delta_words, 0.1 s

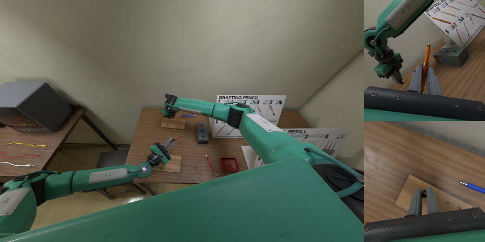R -95 686 589, -18 94 30, 87 0 50, 10. L -54 603 335, 59 9 80, 58 65 -50, 12. Camera 745, 0 78 62, 100 0 0

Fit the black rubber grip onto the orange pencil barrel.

R left 1 up 24 tipaway 0 close 10 L right 0 close 12
